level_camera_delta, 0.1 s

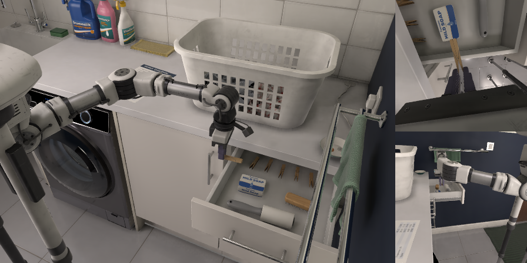R 82 753 833, -1 100 0, -33 0 -94, 12. Camera 906, 0 62 79, 100 0 0

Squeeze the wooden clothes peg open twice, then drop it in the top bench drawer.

R539517464500507500498
